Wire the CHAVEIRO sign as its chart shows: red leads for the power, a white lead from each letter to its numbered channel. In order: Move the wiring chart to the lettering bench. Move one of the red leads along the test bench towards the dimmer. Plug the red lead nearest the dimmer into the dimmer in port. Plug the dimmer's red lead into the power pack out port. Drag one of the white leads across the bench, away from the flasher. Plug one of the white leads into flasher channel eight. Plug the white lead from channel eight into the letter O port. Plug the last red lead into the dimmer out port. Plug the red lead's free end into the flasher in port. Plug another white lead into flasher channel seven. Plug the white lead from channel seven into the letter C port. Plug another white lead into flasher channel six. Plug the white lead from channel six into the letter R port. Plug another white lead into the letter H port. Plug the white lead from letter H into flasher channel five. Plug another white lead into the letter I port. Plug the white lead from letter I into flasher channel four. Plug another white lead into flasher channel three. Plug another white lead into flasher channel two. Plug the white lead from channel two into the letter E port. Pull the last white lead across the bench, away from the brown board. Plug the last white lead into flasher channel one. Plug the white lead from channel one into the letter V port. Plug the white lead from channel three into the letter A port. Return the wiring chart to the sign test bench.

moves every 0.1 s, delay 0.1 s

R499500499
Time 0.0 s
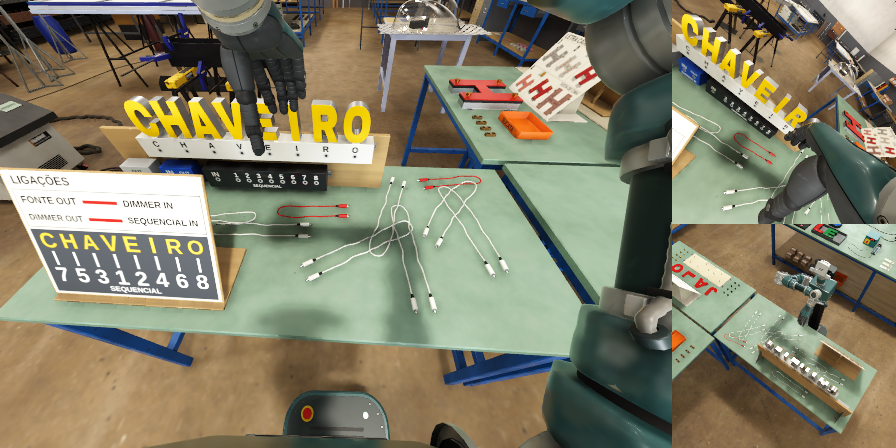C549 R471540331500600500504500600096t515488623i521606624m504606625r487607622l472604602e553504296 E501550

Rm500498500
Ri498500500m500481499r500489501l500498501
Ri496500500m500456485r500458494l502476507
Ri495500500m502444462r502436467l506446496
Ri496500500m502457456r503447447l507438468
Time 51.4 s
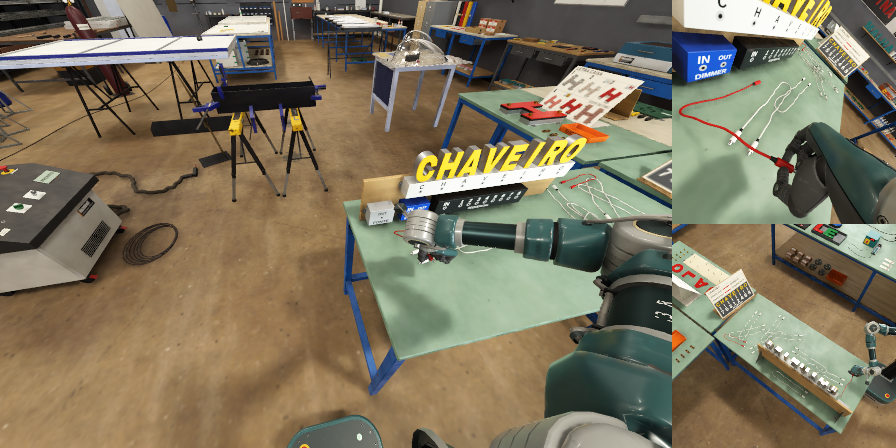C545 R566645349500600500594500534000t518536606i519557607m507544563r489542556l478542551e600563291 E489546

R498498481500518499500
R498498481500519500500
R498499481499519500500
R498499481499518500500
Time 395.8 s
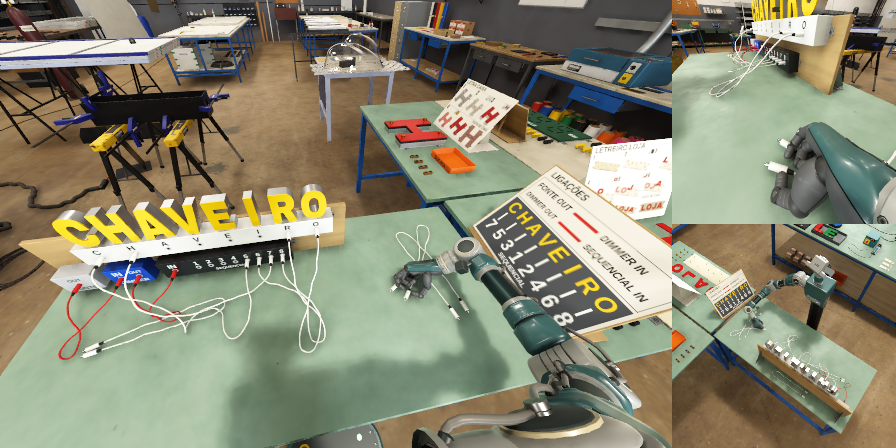C545 R551669333466581452417497555010t517529606i518565607m506544574r490540566l479539559e592613267 E489546

hold
R499504497499500498500
R499503497t500502500i499498501
Rt501505500i500496501
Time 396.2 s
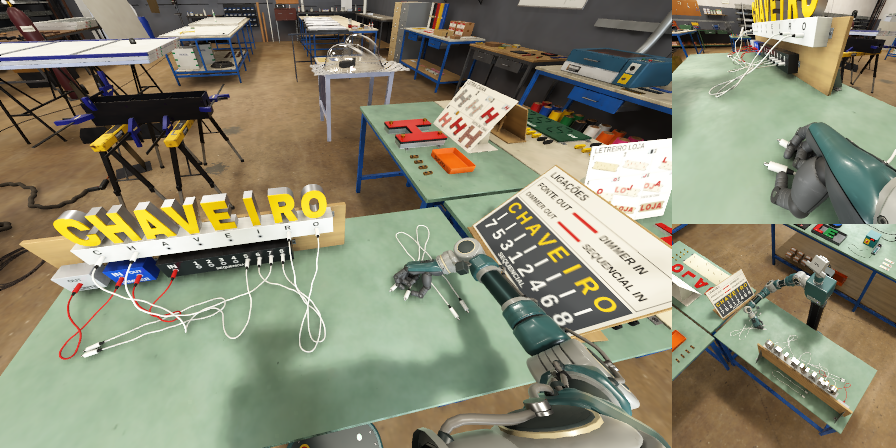C545 R551670334466581453417497555010t517529606i518564607m506544574r490540566l479539559e592613267 E489546

R500503498
Ri500496501
R499501498t500502500i500496501
Ri500496501
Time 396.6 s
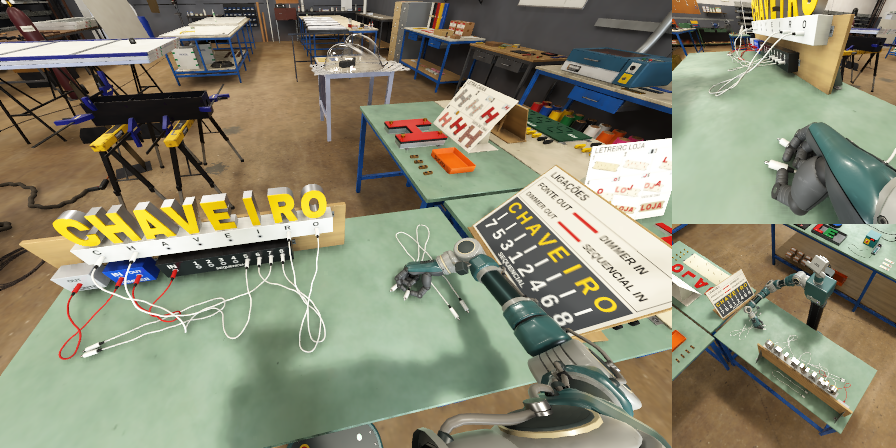C545 R551670333466581453417497555003t518534606i519559607m506544574r490540566l479539559e592613267 E489546

Rt499502500i500495500
Rt500499499i500499499
Rt500503498i501495497m500500499r500500499l500500499
Rt501507497i502493496m500500497r500500497l501500497
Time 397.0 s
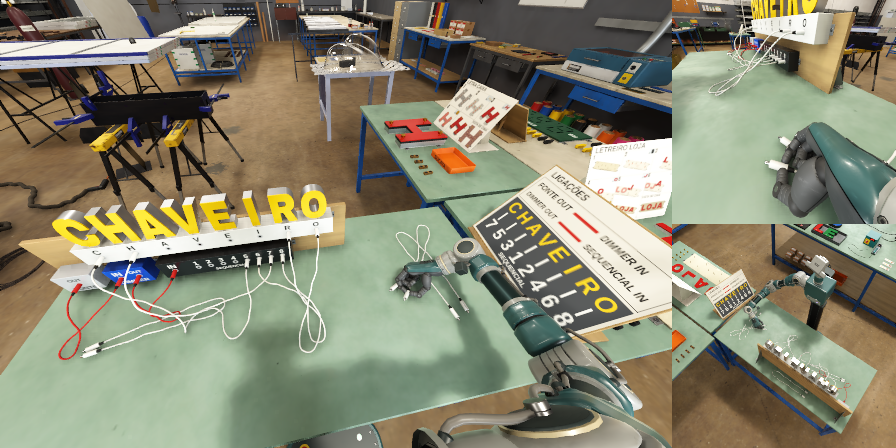C545 R551670333467581452417498555001t517534607i518556609m506544574r490540566l479539559e592613266 E489546

Rt501509496i502491495
Rm500500497r500500497
R500499499m500500497r500500497l501500498
R500495499m500500497l501500498
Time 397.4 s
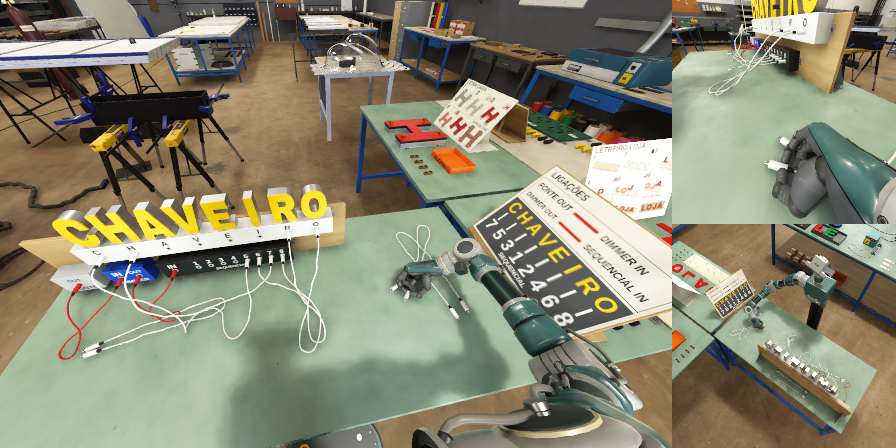C545 R551670333467581452417498555001t518534607i519556608m506544571r490540563l479539557e592613266 E489546

R499491499m500500497r500500497l500500498
R499487499m500500497r500500497l500500498
R499483499
R499477498m500500497r500501497l500501498
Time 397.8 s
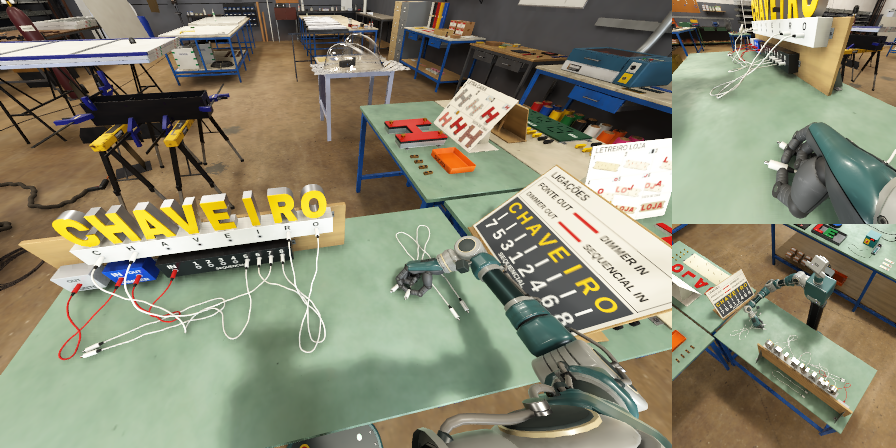C545 R551667333467581452417499555001t518534607i519556608m506544567r490540560l479539554e593612266 E489546

R498475498
R499483499
R499494499m500501498r500501499l500501499
hold
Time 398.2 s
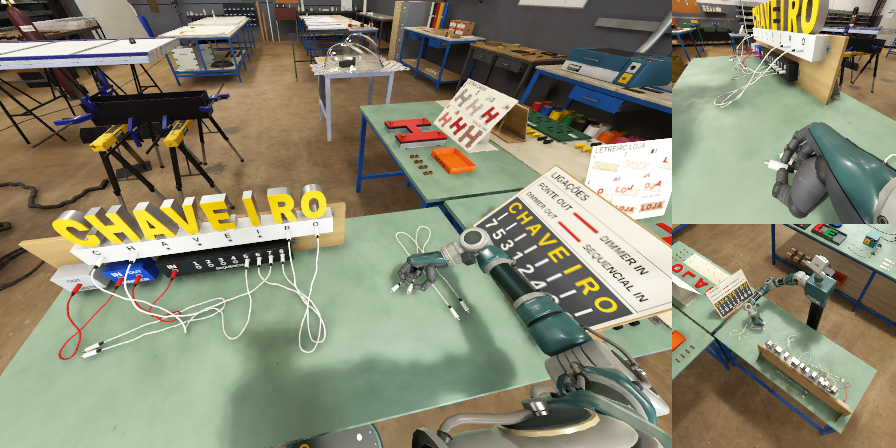C545 R551658333467581452417499555001t518534607i519556608m506544564r490540557l479540552e596609265 E489546

R499499499
R499498498r499501499l500501499
R500490492
R502483484
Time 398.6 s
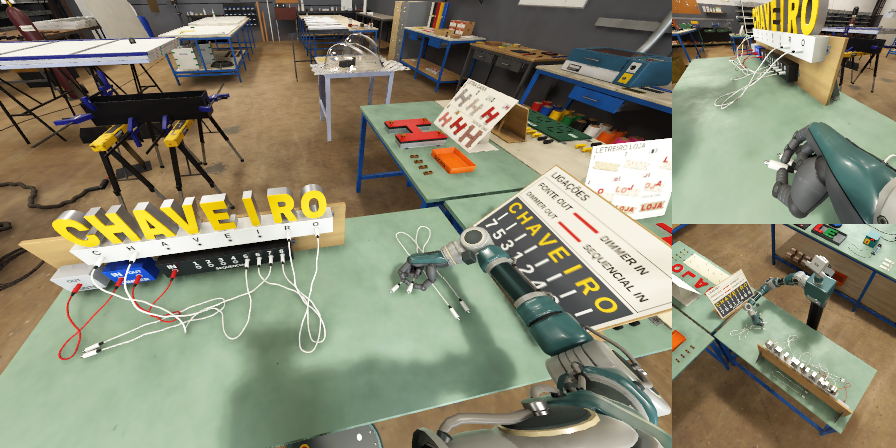C545 R551658332467581452417499555001t518534607i519556608m506545563r490542557l478542551e596609265 E489546

R503482478r500502499
R503486474
R503489475
R503491478
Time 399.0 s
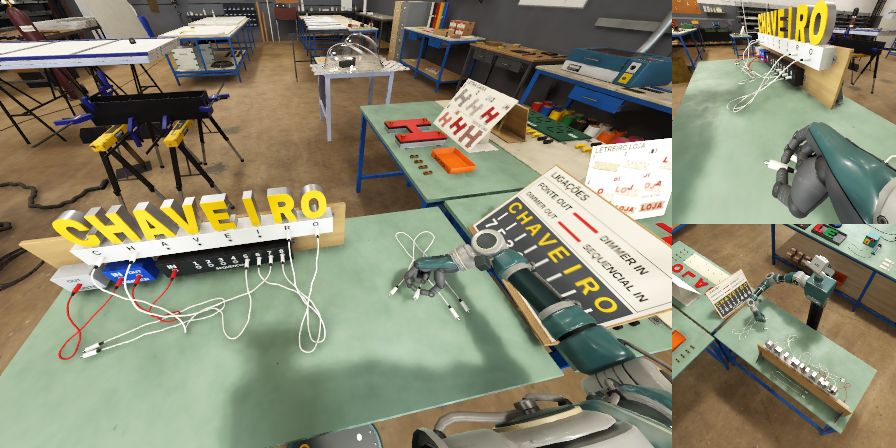C545 R552651323467581452417499555001t518534607i519556608m506545563r490543556l478542551e602604257 E489546

R501494487
hold
R499499499
hold
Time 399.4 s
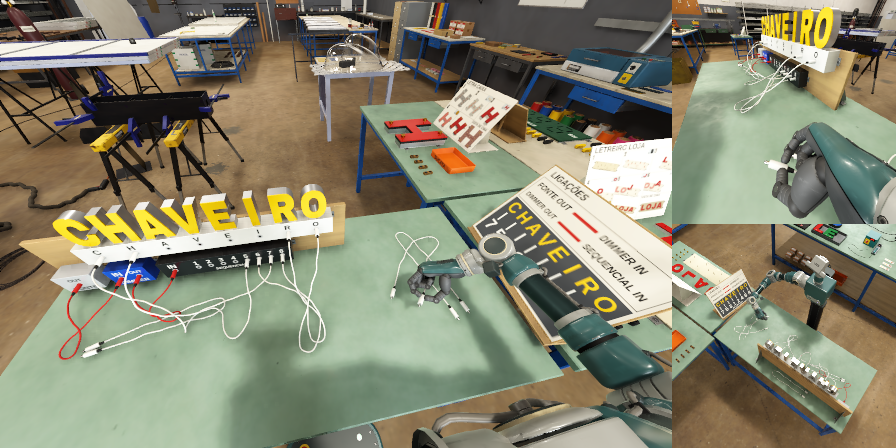C545 R553649319467581452417498556001t518534607i519556608m506545563r490543556l478542551e605601252 E489546

hold
B500503500
B498509500
B496518500
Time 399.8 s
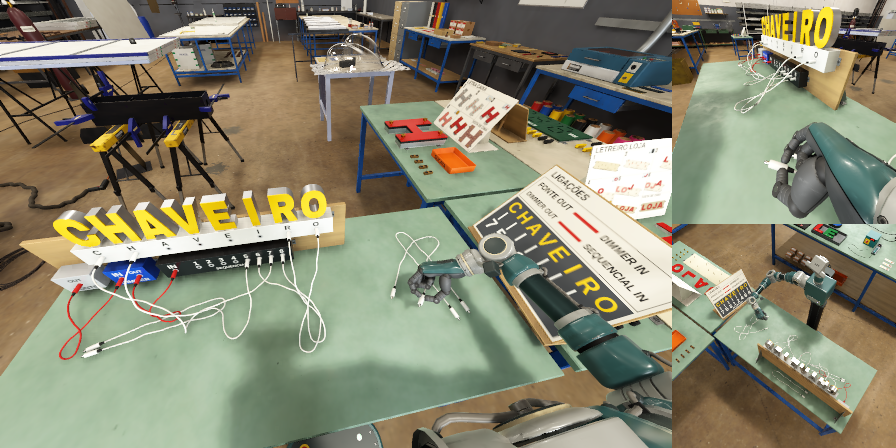C545 R553649319466581452417498556001t518534607i519556608m506545563r490543556l478542551e605601252 E489546

B493528500
B492537500
B490545500
B488551500
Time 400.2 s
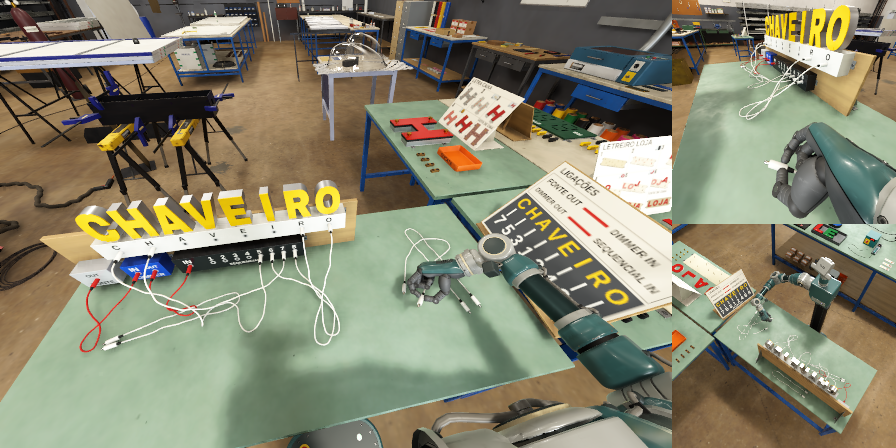C545 R552649319467581452417498555001t518534607i519556608m506545563r490543556l478542551e607600252 E489546

B487557500
B486561500
B486565500
B485567500
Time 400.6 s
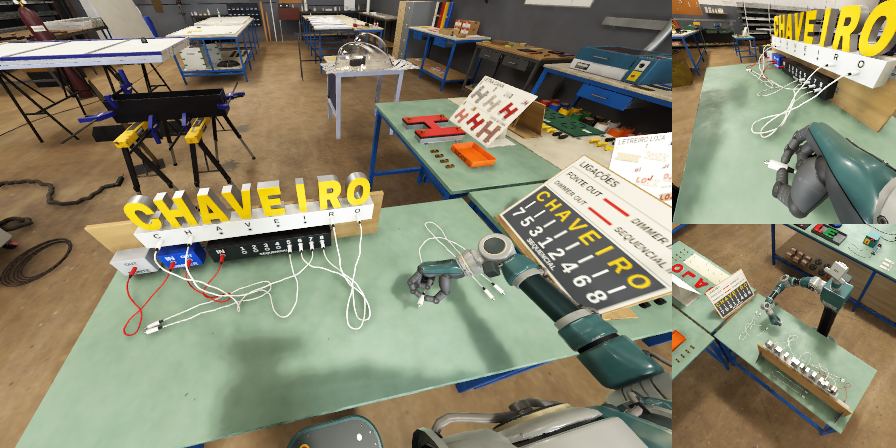C545 R552649319467581452417499556001t518534607i519556608m506545563r490543556l478542551e608601253 E489546

B485568500
B484568500
B485566499
B486563499
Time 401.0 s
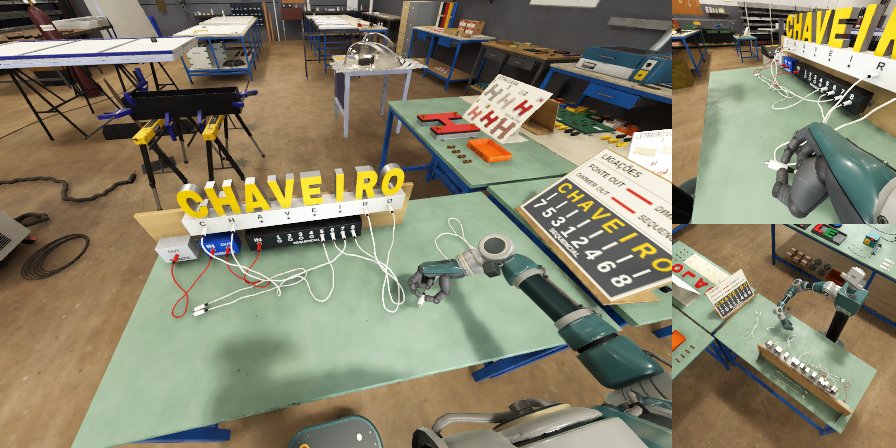C545 R553649319467581452417499556001t518534607i519556608m506545563r490543556l478542551e608601253 E489546

B487559500
B488554500
B489548500
B491541500
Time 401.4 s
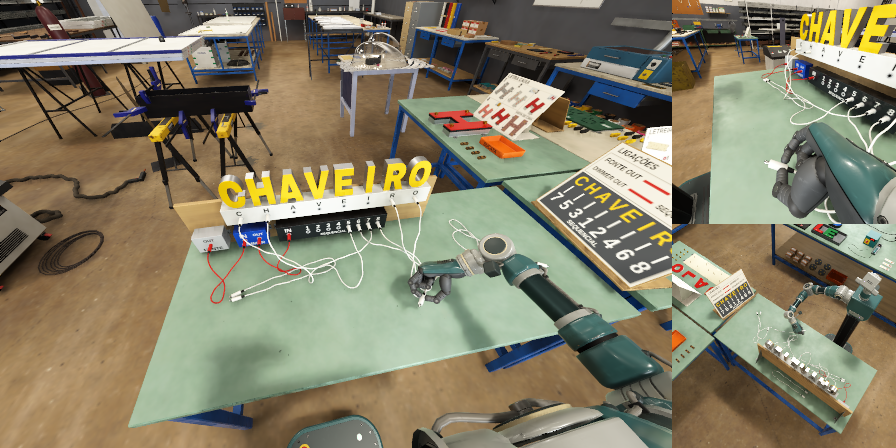C545 R553649319467581452417499556001t518534607i519556608m506545563r490543556l478542551e608601253 E489546

B492533500
B495524500
B497514500
B499506500
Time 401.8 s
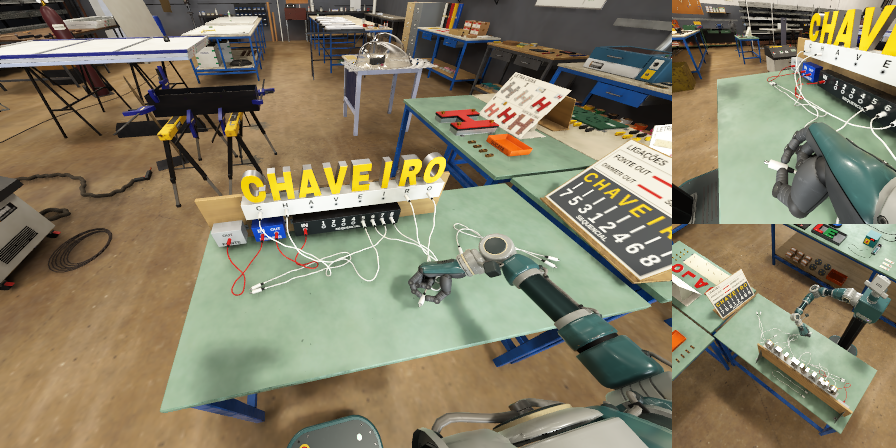C545 R554649319467581452417499555001t518534607i519556608m506545563r490543556l478542551e607601253 E489546

hold
hold
hold
hold
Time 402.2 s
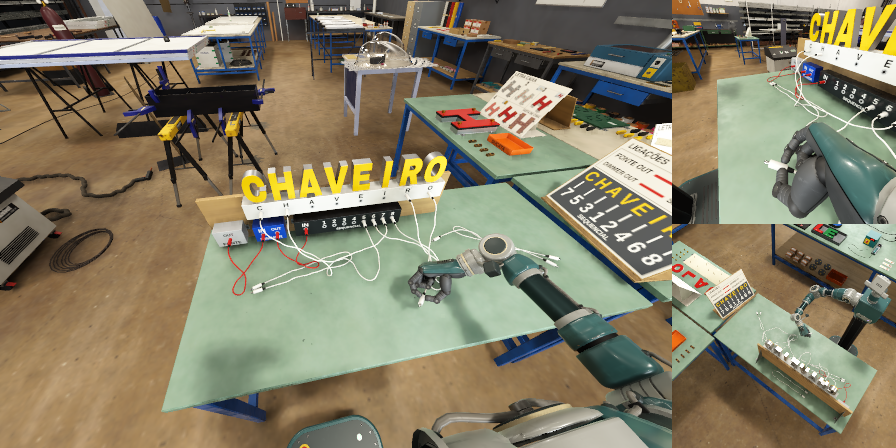C545 R553649319466581452417498556001t518534607i519556608m506545563r490543556l478542551e605601252 E489546

hold
hold
R500499500500501500500
R499496502500506499500
R498492504499511499500
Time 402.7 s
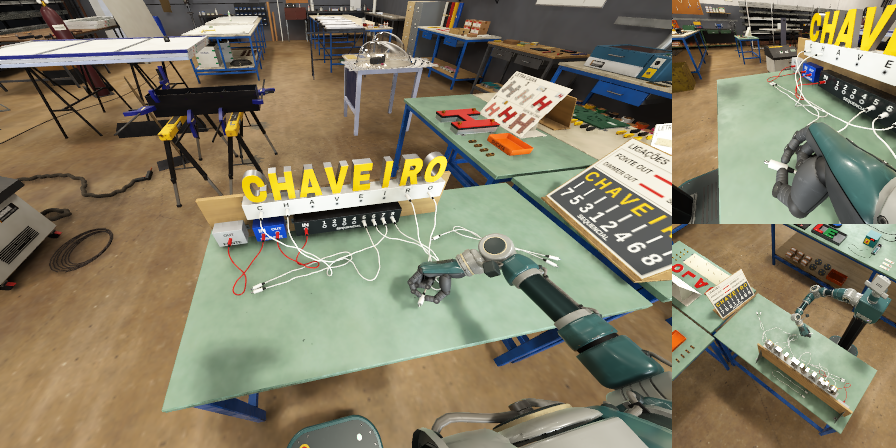C545 R553649319466581452417499556001t518534607i519556608m506545563r490543556l478542551e605601252 E489546

R498491507499515499500
R497493509499518499500
R497494510498519498500
R497494511498518498500
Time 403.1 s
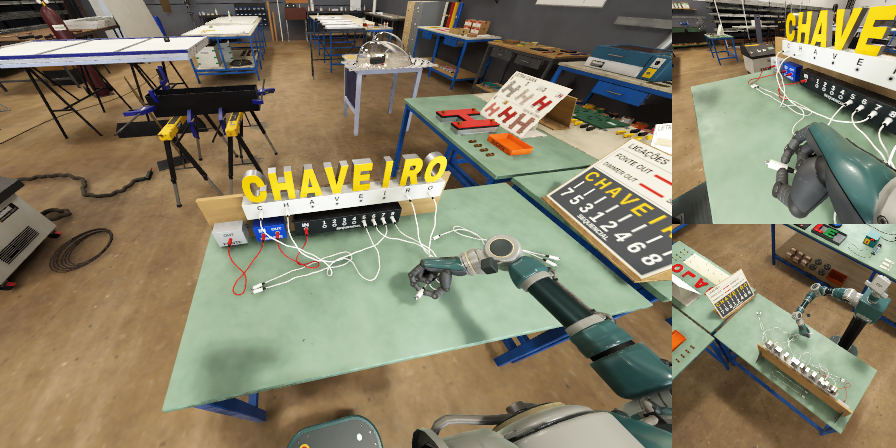C545 R552646323458581459431501572001t518534607i519556608m506545563r490543556l478542551e606599248 E489546

R497493512498518499500
R497493513498519499500
R497494513498519499500
R496494513499519499500
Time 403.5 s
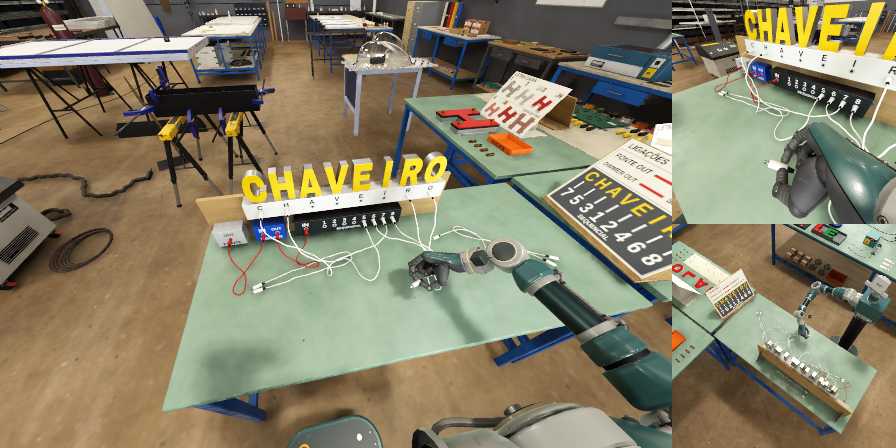C545 R551644329450581469453506588001t518534607i519556608m506545563r490543556l478542551e608597245 E489546

R496494513498519499500
R496494513498519499500
R496494514498519500500
R495494514498519500500
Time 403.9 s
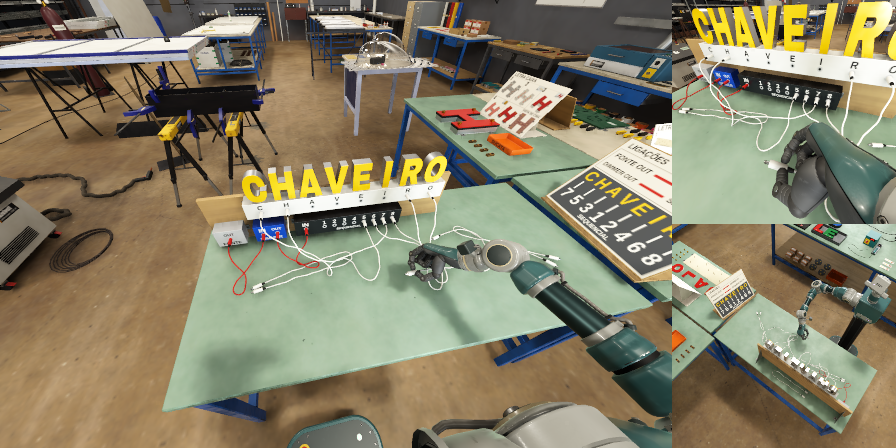C545 R550641336444581481480509598001t518534607i519556608m506545563r490543556l478542551e609594244 E489546

R495494515498519500500
R496495515498519500500
R496494515497519501500
R496495515497519501500
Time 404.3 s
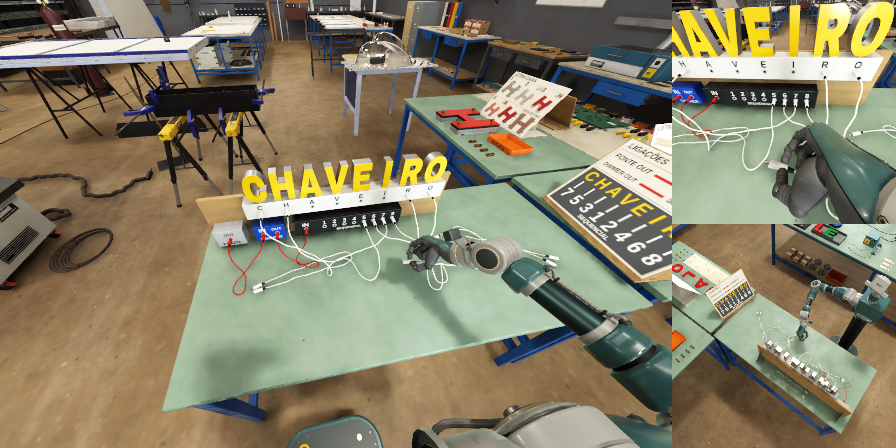C545 R549639343441581495508512599001t518534607i519556608m506545563r490543556l478542551e609593246 E489546

R495495516498519500500
R495494516498519500500
R496494516498519501500
R496495516498519501500
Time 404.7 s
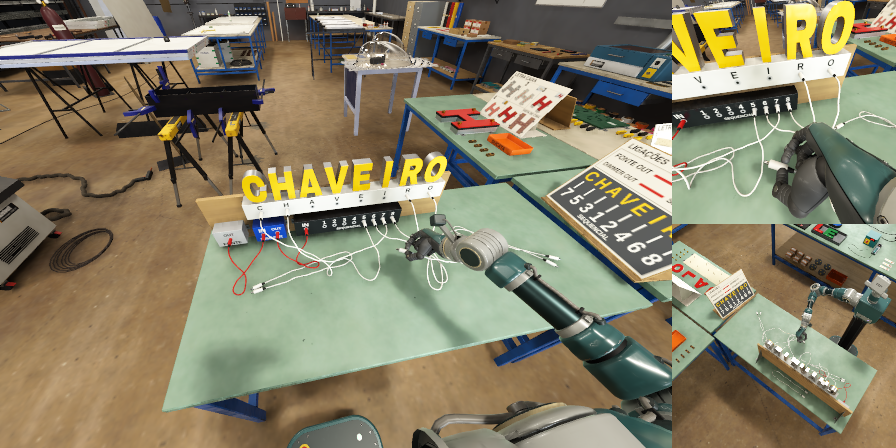C545 R547637351441580509535516592001t518534607i519556608m506545563r490543556l478542551e606599250 E489546

R496495517498519501500
R495495518498519502500
R495495518498519502500
R495495518498518501500
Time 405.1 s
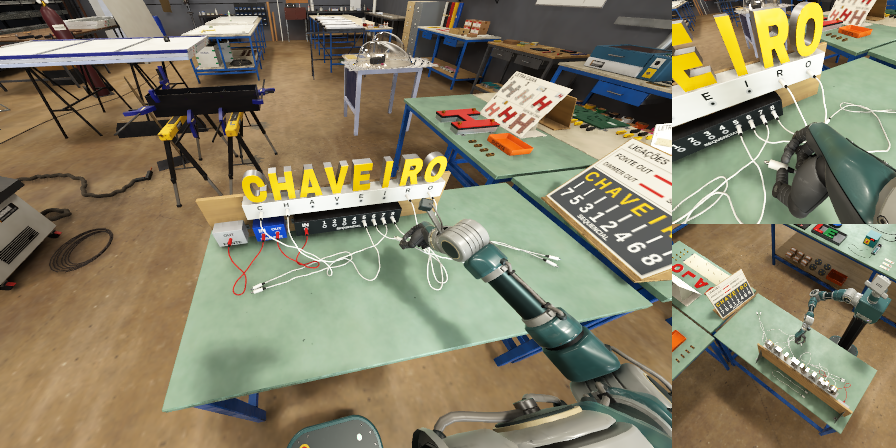C545 R546635360443579523559520578001t518534607i519556608m506545563r490543556l478542551e599609257 E489546

R495495518498518501500
R495496519498519502500
R496496520499519502500
R495496520499519502500
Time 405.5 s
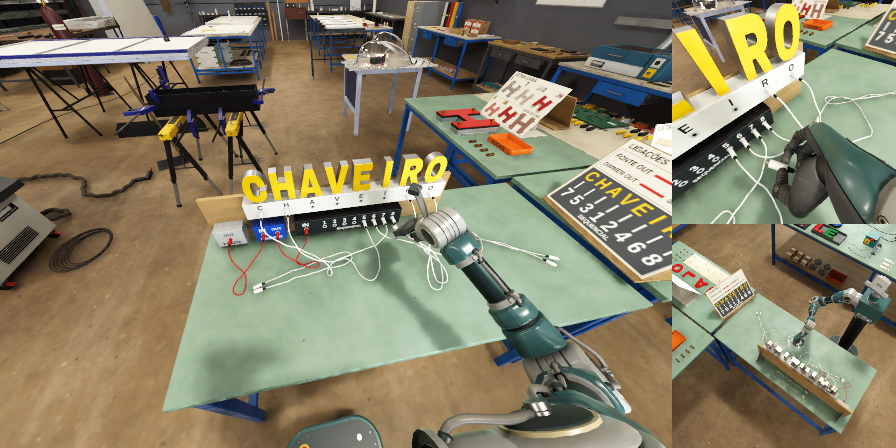C545 R545633369450579535578524558001t518534607i519556608m506545563r490543556l478542551e589616268 E489546

R495495521499519502500
R495495522499519502500e474503528
R495496523499518502500
R494497523499516502500
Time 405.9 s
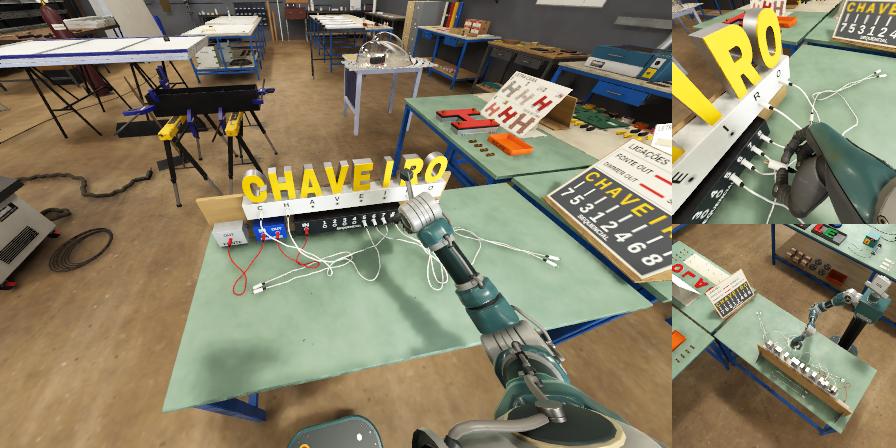C545 R544632379459578547590527534001t518534607i519556608m506545563r490543556l478542551e577619279 E489546

R494497524500512501500
R494497523500508500500
R496498514500504500500
hold
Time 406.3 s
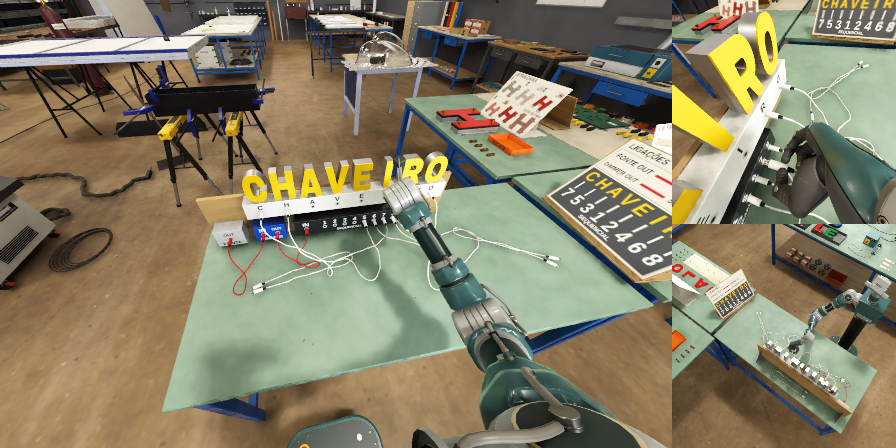C545 R542631390467578553594529516001t518534607i519556608m506545563r490543556l478542551e567618290 E489546

hold
hold
hold
hold
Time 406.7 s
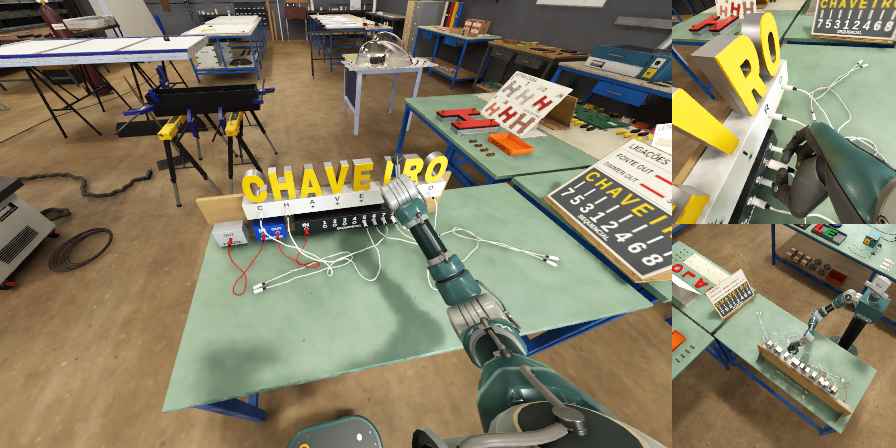C545 R542630391467578554594529515001t518534607i519556608m506545563r490543556l478542551e566618291 E489546

R500499500
R500499500
hold
hold
R499502502498501500500
